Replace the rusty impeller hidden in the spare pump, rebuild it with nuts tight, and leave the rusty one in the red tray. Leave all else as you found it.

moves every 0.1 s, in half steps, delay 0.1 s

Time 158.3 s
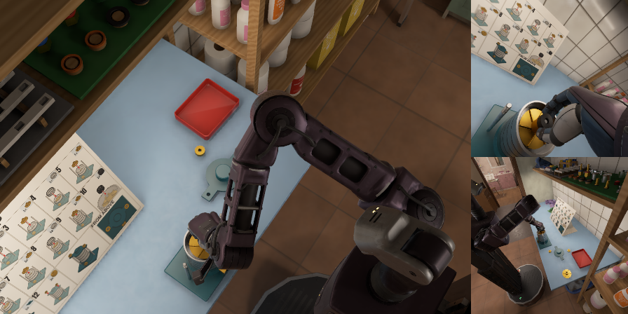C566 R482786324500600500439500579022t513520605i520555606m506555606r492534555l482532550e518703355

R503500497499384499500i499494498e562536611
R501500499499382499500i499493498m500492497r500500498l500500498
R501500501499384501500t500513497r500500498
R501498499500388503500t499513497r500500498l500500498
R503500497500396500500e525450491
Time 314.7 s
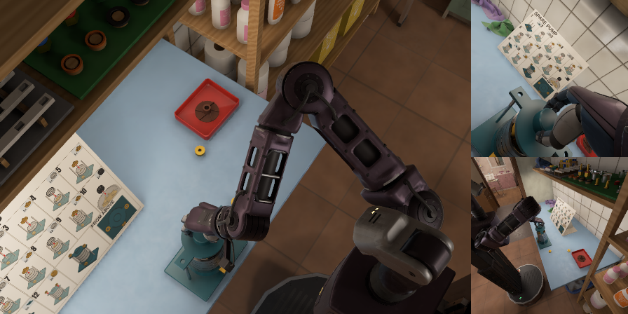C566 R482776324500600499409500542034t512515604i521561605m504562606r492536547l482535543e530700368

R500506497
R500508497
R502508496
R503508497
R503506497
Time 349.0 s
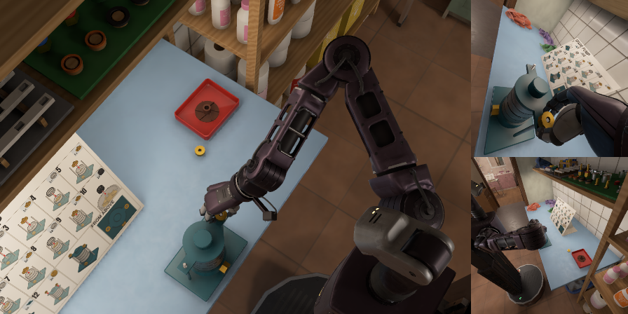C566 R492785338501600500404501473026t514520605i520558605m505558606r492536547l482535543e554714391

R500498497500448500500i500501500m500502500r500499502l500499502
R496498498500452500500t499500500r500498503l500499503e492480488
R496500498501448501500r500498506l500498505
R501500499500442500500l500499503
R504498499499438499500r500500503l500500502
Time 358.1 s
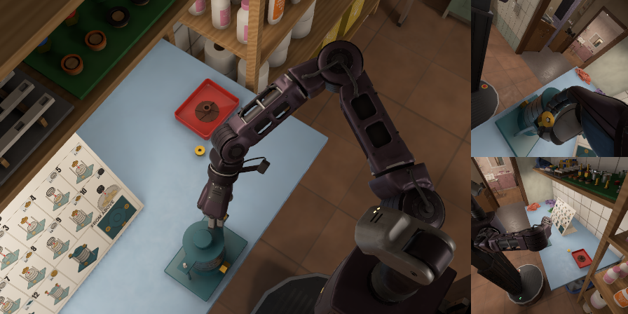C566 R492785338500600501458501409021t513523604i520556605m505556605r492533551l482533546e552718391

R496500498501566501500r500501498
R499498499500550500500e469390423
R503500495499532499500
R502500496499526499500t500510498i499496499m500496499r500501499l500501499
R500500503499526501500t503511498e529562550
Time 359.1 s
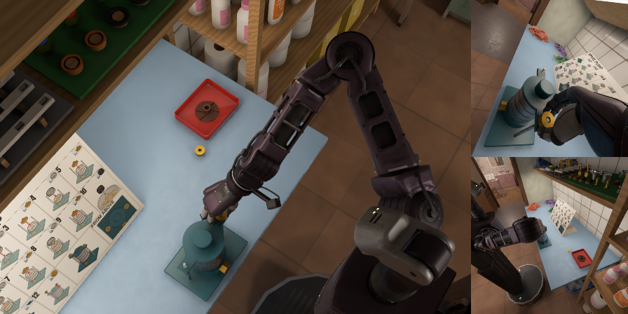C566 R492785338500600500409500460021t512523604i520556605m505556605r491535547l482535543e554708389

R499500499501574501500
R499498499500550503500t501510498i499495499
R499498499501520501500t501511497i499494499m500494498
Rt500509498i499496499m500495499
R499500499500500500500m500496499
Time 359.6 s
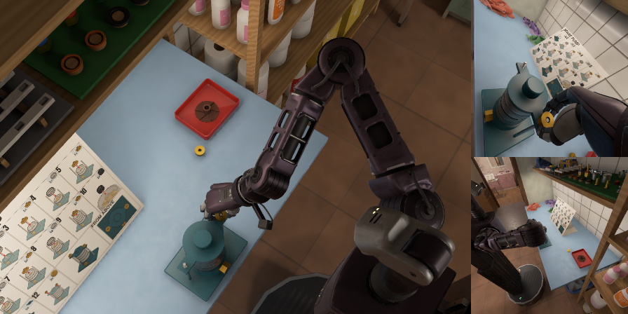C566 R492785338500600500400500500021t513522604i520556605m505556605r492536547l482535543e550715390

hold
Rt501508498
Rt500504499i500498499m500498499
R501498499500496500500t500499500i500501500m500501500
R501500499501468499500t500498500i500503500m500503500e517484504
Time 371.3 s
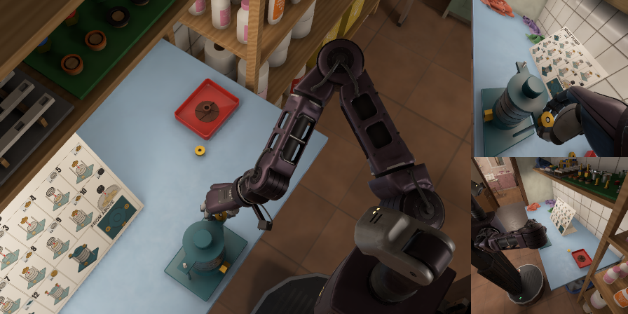C566 R492786338500600500400500500021t513522605i520556605m505555605r492536547l482535543e551717391

Rt500506498i500498499m500497499
R500500497500498500500t500501500i500499500m500499500
R500500497500478500500t500498500i500502500m500502500
R500500497500442497500t500496500i500504500m500504500e525474504
R500500497500422497500t500496500i500505500m500505500
R500498497500430500500i500503500
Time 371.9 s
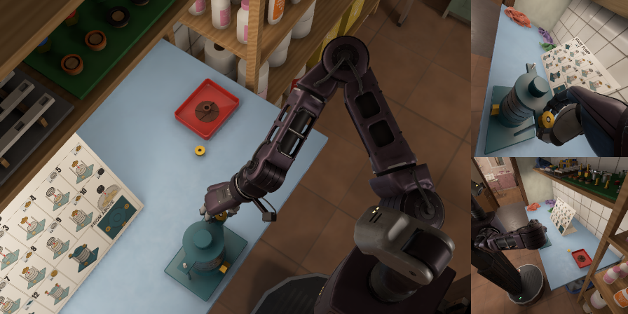C566 R492786338501600501403501474027t513519605i520559605m505559606r492536547l482535543e553715391

R502498496499444501500r500500501l500499502e494442476
R500498497499452501500r500497503l500498504e486444470
R497498500501452501500r500498505l500499503e496496496
R496498498501444501500m501500500r500499503e514570533
R501500499499436499500r500500502l501500501
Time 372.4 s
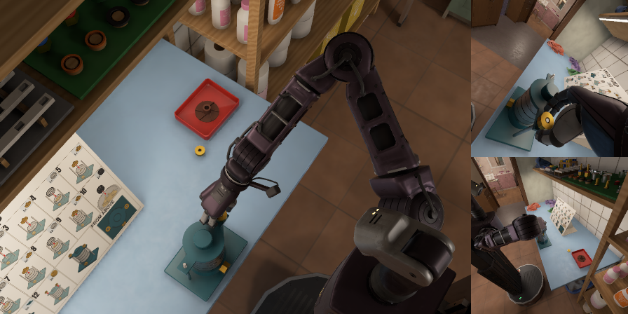C566 R492786338500600501427501432032t513517605i520561605m505561606r492534551l482533546e553705387

R503500500499430499500t499500500r500500502
R502500496500416500500l500500501
R500500494500406500500l500500501
R499500496500400500500r500500502l500500501e443538479
R499500499500400500500l500500501e431514465
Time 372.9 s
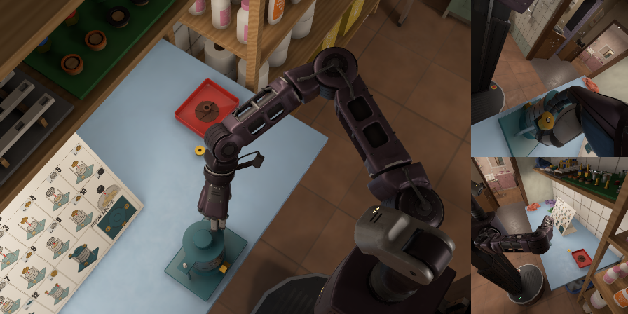C566 R492785338500600500489500401032t512517605i520561605m506561606r492534553l482533548e550726392

R500500497500400500500l500500501e423490453
R502500496501410499500r500500501l500500501e430470450
R500498497503446500500l500500501
Rl501500501
hold
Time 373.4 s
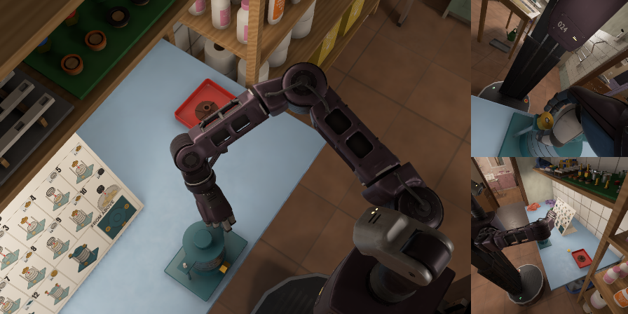C566 R492785338500600500554500416032t512517605i520561605m506561606r492534555l482533549e534725383

hold
R500500497
hold
Re500516503
Rt500503500i500498500m500497500
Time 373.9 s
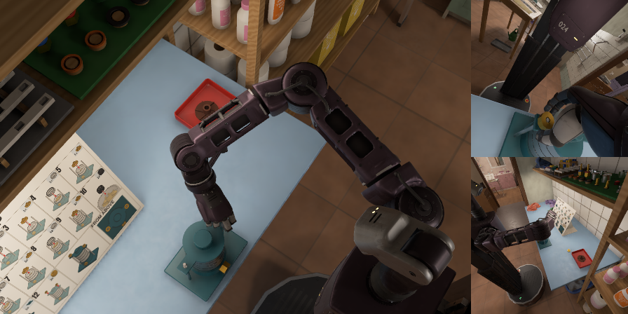C566 R492785338500600500554500416032t512517605i520561605m506561606r492534555l483533549e534725382

Rt500506500i500495500m500494500e505518506
R500500497
Rt500506500i500495500m500494500
Rt500500499i500495500m500499499
R500500497500502500500t500503499i500499500m500497499
R500500497500506500500t501508498i499498499m499495498r500500499
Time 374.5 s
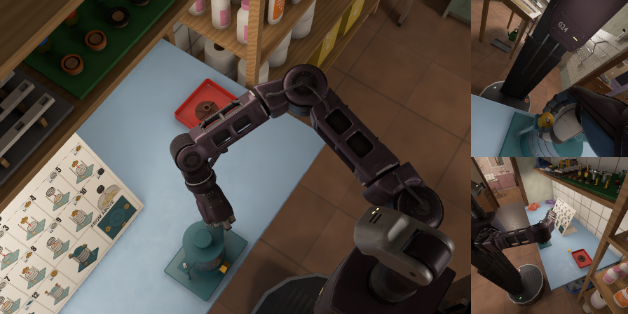C566 R492785338500600500554500416023t512521605i520556606m506557606r492534555l483533549e534728383

R500500497500532500500t501512497i499497499m499494498r500500497l500500498
R500500497500568500500i499496499e547490531
R501500499500592500500
R501500499500598500500r500500498l500500498e565472533
R500500497501598501500t501511498i499495499m500494498r500500498
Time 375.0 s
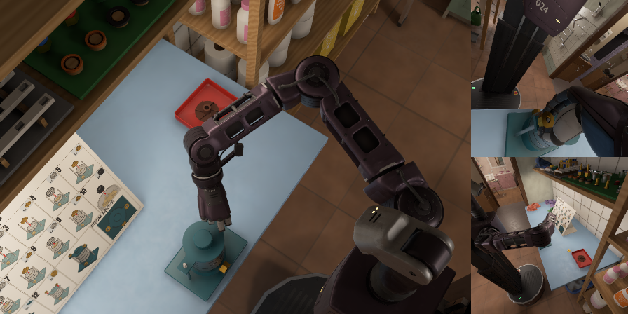C566 R492786338500600501516501401021t512522604i520556605m505556605r492534553l482533548e542726388

R500500497501600501500t502512497i499494498m500493497r500500498l500500498
R500500497499590501500t502513496i499493498r500500498l500501498e537434499
R500500497499576501500r500500498
R497500497501566501500m500493498r499500498l500501498
R497500500501554501500t502513497r499501498e467382427
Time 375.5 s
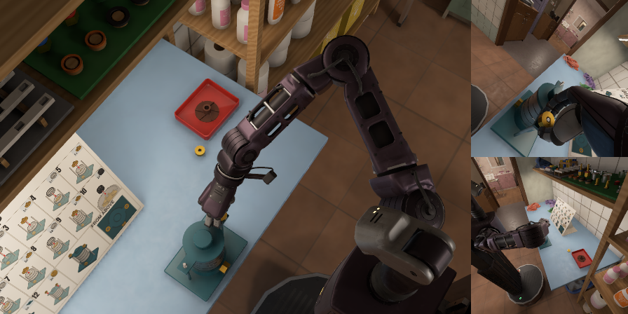C566 R492786338500600501440501420021t512523604i520556605m505556605r492534550l482534545e553711390

R500498497499538499500e473422443
R502500496497526497500
R500500497499522499500t501510498i499496499m500496499r500501499l500501499
R500498500500524503500t502512497m500495498e529562547
R500500500501524501500t503513497i499495499m500494498r500501499
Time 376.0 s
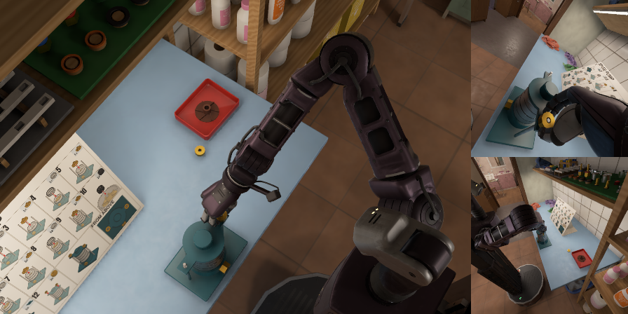C566 R492786338501600500417501444021t511522604i520555605m505556605r491535548l482535543e550699383

R499500499500524500500t502511498i499495499r500501500
R499500499500524500500t501509498m500494498
R500500497500526500500r500501500
R500500497500546500500
R499500499500572500500
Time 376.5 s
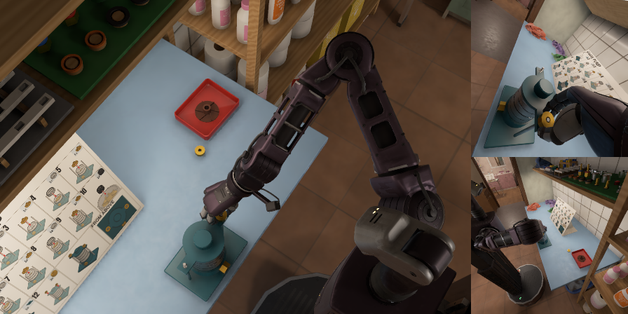C566 R492786338500600500407500463021t512522605i520556605m505556606r492536547l482535543e554709389

R499500499501562501500t502511497
R499500499501532501500t502512497i499494498m500494498
Rt502511497
Rt501510498i499496499m501495499
hold
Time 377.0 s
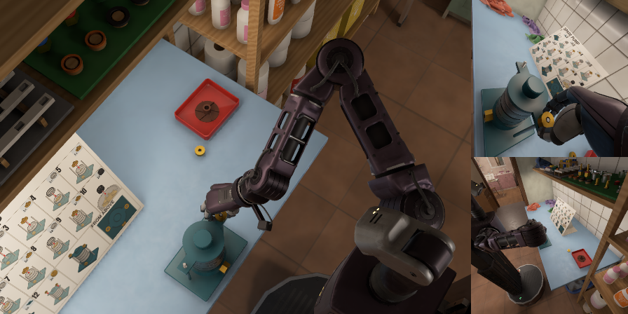C566 R492786338500600500400500500021t512522604i520556605m505556605r492536547l482535543e550715390

Rt501506499i499497500m500497499
Rt500501500i500499500m499499500
R500500497t500498500i500501500m499502500
R500498497t500496500i500504500m500504500
R500490500t500493499i500508499m500509499r500499501l500499501
R499470501t500493500i500509500r500500503e513470496
R496460514500502500500t500496500i500505500r500499504l500498504
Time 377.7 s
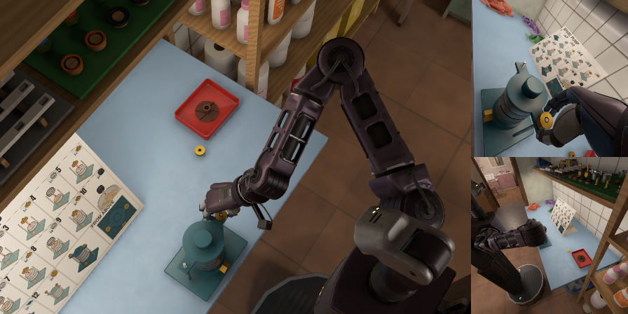C566 R492784338500600500400500500033t512516604i520562605m505562605r492536547l482535543e550715390

R488470543500512500500l500499503
R479496573500518500500t501500500r500498504l501499505
R476530587500518500500
R476556587500516500500r500499504l501499503e516538518
R476566584500516500500r500500502
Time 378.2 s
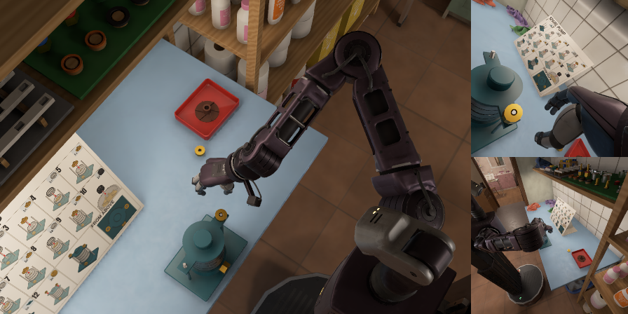C566 R488784354500600500401500511039t513514605i520565605m505565605r492534553l482533549e558713392

R476566581501518501500r500500502l500500501
R476568584501518501500
R477568585503518500500
R476568584503518500500e498556507
R476566581501518501500e500560506
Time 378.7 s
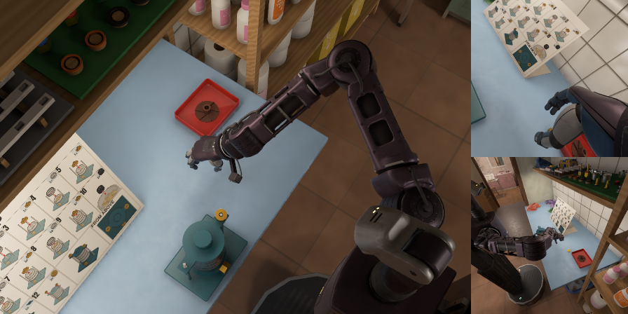C566 R482801376501600500404501526039t513514605i520565605m505566605r492534556l482533550e559724395

R479564578501518501500e493552501
R481558571501516501500
R484544554501512501500
R488530535501508501500
R495514515
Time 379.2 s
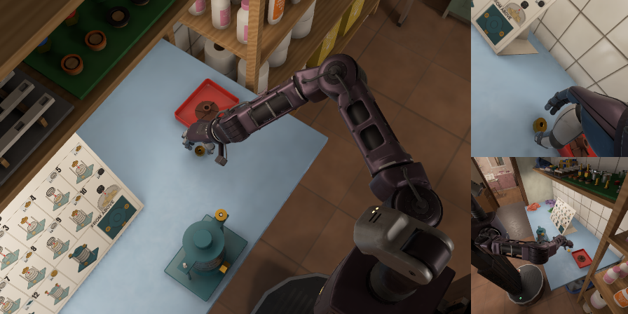C566 R477816394500600500408500539039t513514605i520565605m505566605r492534556l482533550e556736395

hold
hold
hold
R499508499
R500518500
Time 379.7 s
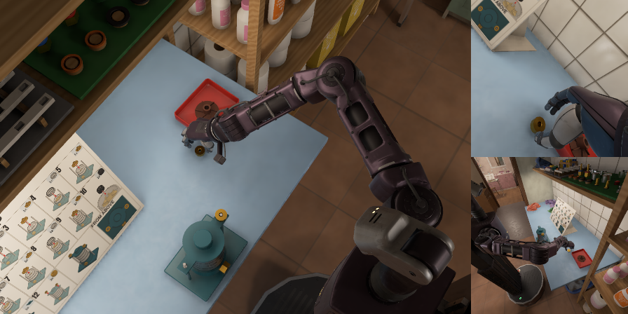C566 R477817395500600501408500540039t513514605i520565605m505566605r492534556l482533550e555738395

R500522500
R500520500
R501520499
R500518497
R500512497
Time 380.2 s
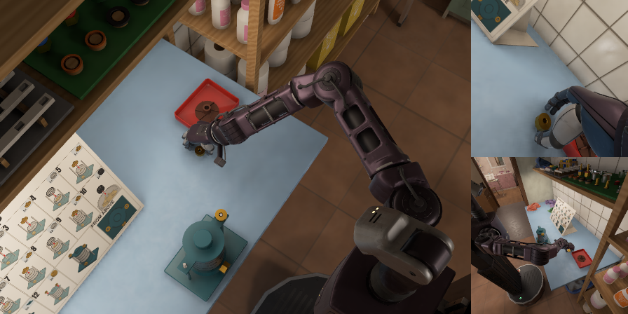C566 R477823396500600501408500540039t513514605i520565605m505566605r492534556l482533550e554742394

hold
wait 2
Rt500505500i500495500m500495500
hold
Rt500505500i500495500m500495500
Rt500504500i500495500m500495500
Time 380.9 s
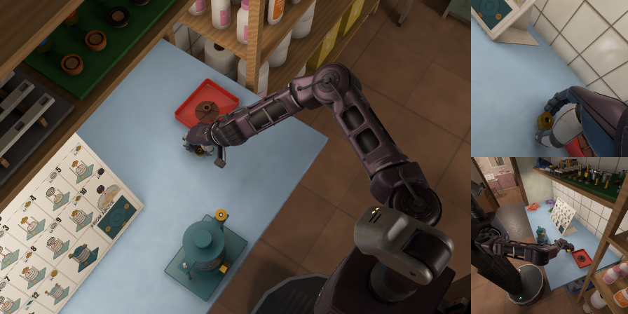C566 R477824396500600501408500540032t513517605i520562605m505562605r492534556l482533550e554743394

Rt500504500i500495500m500495500
Rt500504500i500495500m500495500
Rt499500500i500495500m500495500
Rt500501500i500499500m501500500
Rt500506498i499498499m500499499r500500499
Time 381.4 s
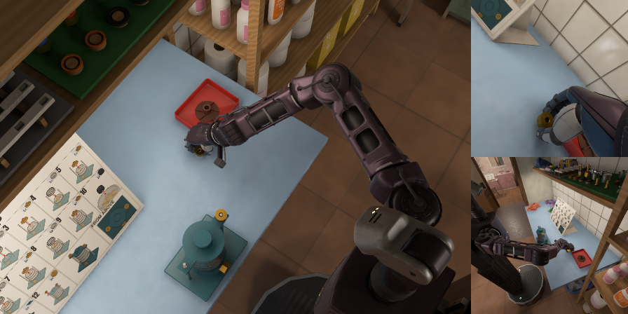C566 R477824396500600501408500540023t513520605i520556606m505556605r492534556l482533550e554743394

Rt501512497i499497498m500498498r500500498l500500498
Rt501514496i499494498m500495498r500500497l501500498
Rt501512497
Rr500500498l501500498
Rr500500498
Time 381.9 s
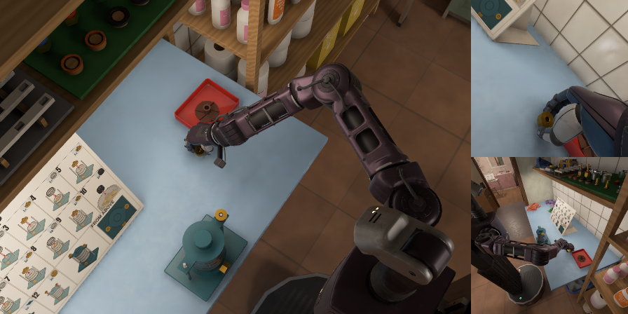C566 R477824396500600501408500540021t513522604i520557605m505556605r492534553l483533548e554743394

Rr500500498l500500498
hold
Rr500500498l500500498
R500494497
R500476492
R499458487500498500500r500501498l500501499e503464503
R498450477500484500500
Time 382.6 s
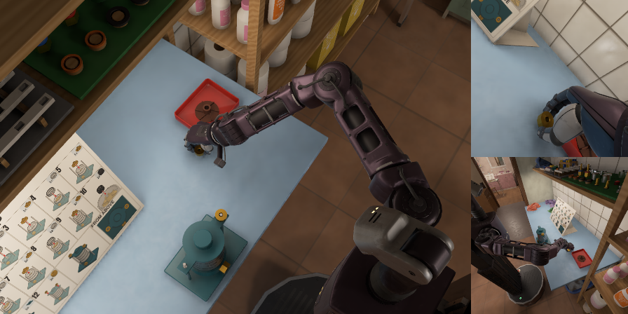C566 R477821395500600501408500539021t513522604i520556605m505556605r492533550l482533545e554742394

R500454467500470500500e508466506
R499458457500462500500
R498460453500460500500t502511497r499501499l500501499e511480503
R497462449499460499500e507484502
R499464448499460499500e503482500
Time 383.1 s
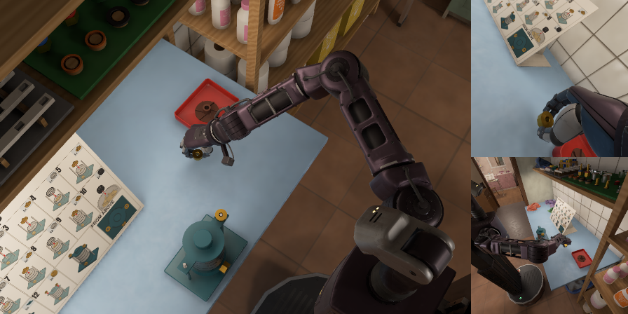C566 R476810386500600501401500513021t513522604i520557605m505556605r492535548l482534544e556733395

R499464448500460500500e503484500
R497464449500460500500e499484499
R497464449500460500500e494484497
R497462449500460500500
R499462448500458500500
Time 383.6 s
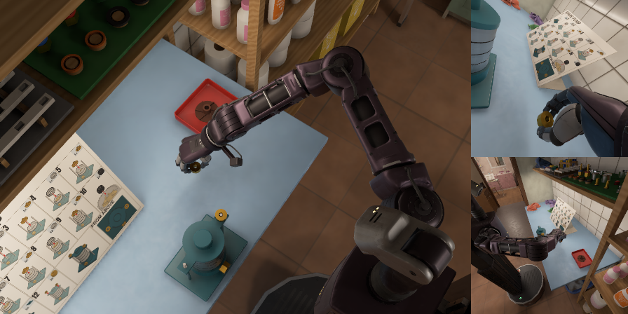C566 R475801374500600501403500478021t514522604i520557605m505556605r491535547l482535543e556729395

R500462449500458500500
R500464449500460500500
R500466449499460499500
R499464448499458499500
R497464449500458500500
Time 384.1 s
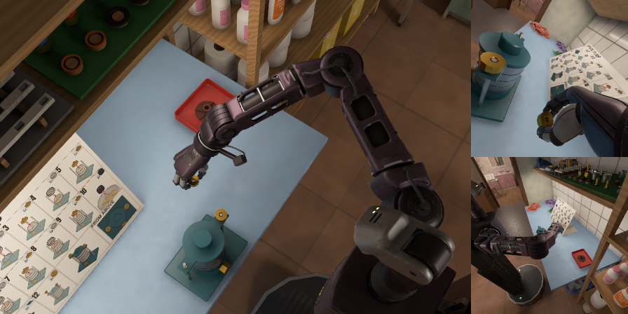C566 R475792361500600500417500444021t514522604i520557605m505556605r491535547l482535543e554728394

R497462446500460500500
R497460443500460500500
R499460442500460500500e467490484
R499462445500460500500e464486481
R498466450500460500500e464496481
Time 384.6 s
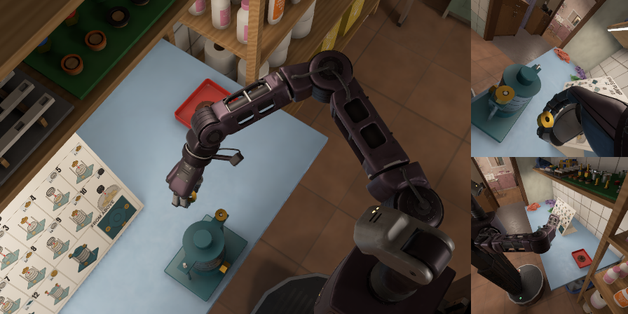C566 R474782347500600500442500418021t514522604i520557605m505556605r491535547l482535543e547728391

R498474456500462500500t500511497m499495498r500501499e468506483
R498480459500462500500e466502480
R498482459500460500500
R498484456501460499500
R498490450501460499500e459498470
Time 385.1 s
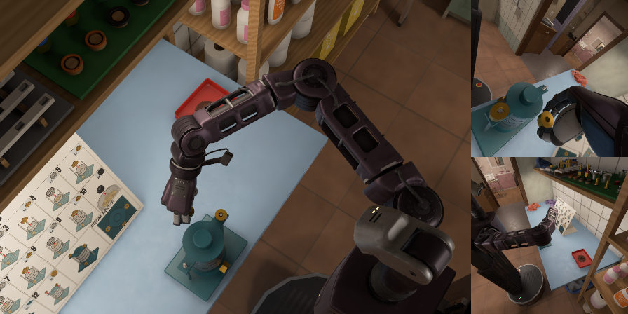C566 R474777337500600500474500403021t513522604i520557605m505555605r491536547l482535543e538728386

R499492445500460500500e455498465
R497494440500460500500e454498461
R497496440500462500500
R497498440500460500500
R499500445500460500500e454502452
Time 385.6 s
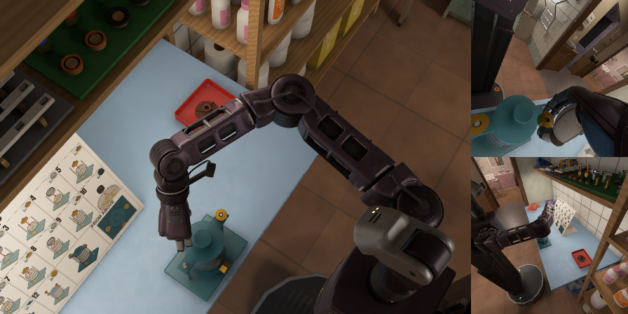C566 R473775323500600500510500400021t513522604i520557605m505555605r491536547l482535543e527728377

R500502452500460500500e459492451
R499504457500462500500e466488453
R499508460500464500500e468490453
R499514469500474500500e474498462
R501520477500484500500e483502475
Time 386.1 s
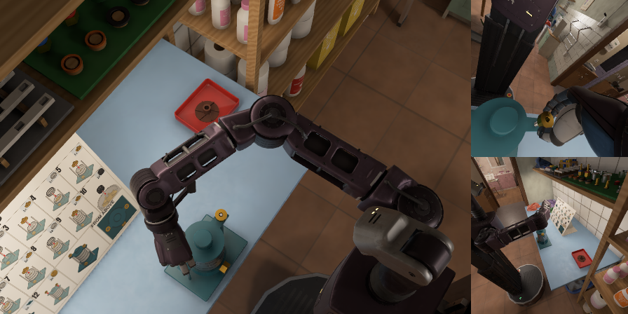C566 R472777312500600500542500409021t513522604i520557605m505555605r491536547l482535543e517727365

R502514490501492499500
R502504496
hold
hold
R501502499
R500506497
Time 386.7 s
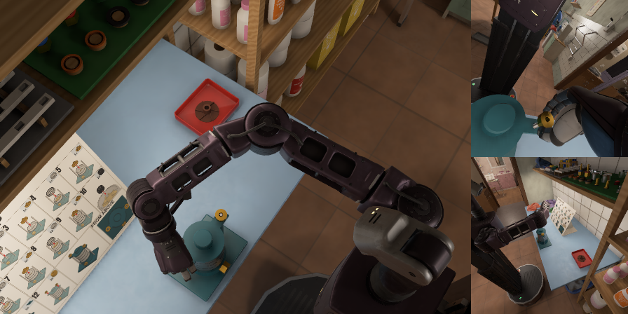C566 R472779310500600500547500412021t513522604i520557605m505555605r491536547l482535543e515727361

R500510497
R500510497
R501510499
R501510499
R501512499
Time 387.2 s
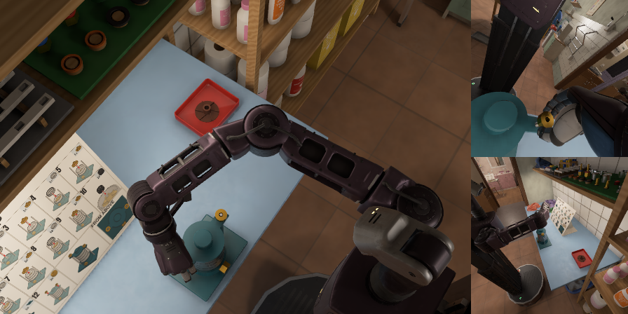C566 R472782310500600500547500412021t513522604i520557605m505555605r491536547l482535543e514728361

R501512499
R501510499
R500510497t500510498
R500508497
hold
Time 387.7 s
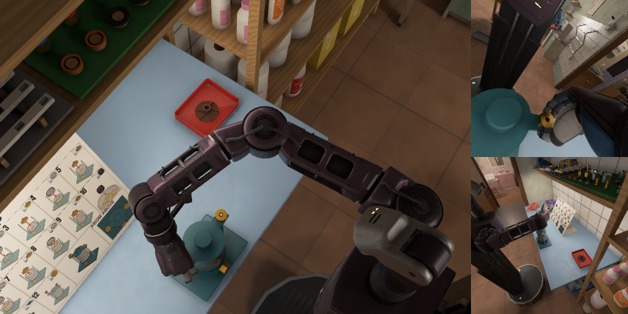C566 R472785310501600500547500412021t513522604i520556605m505555605r491536547l482535543e514730361

hold
hold
Re504516504
Re503528506
R501502499500526500500
R501502499501568501500
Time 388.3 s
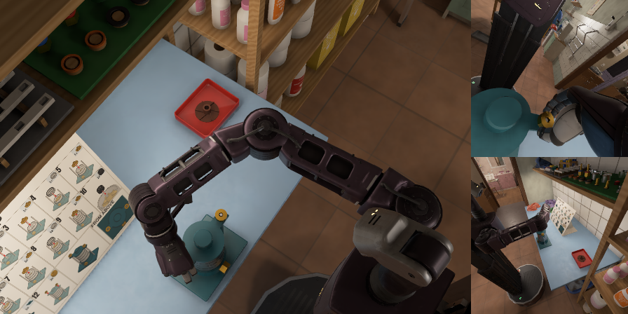C566 R472785310500600500547500412021t512522604i520556605m505555604r491536547l482535543e514734362

R503502500501600501500e550474568
R503502500499610501500
R503500500499604501500e543432539
R501500499499592501500t504511498
R500502497499582501500e513386475
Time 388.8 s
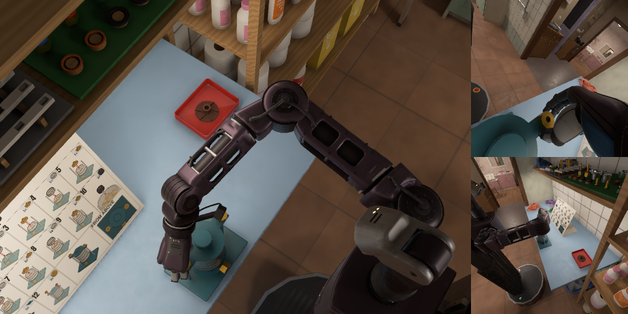C566 R472785310500600501472501404021t510522604i520556605m504555604r491536547l482535543e525725374

R503502497499564501500
R503500497500546500500
R501500499500536500500e494420433
R503502497499532499500
R504502496499530499500
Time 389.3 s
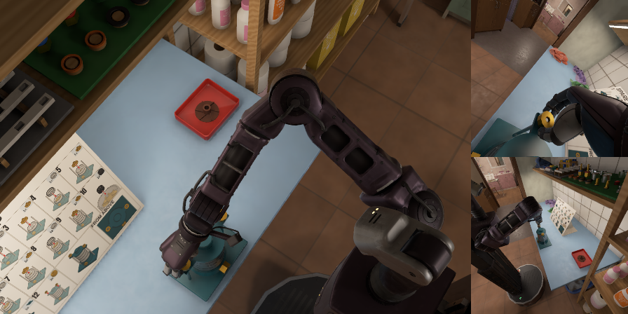C566 R472785310499600501427500432021t511522604i520556605m504555604r491536547l482535543e526700363

R503502497500532500500
R501502499500540500500
R503502497501566499500t505510497i499493498
R502502496501594499500
R502502496501608501500
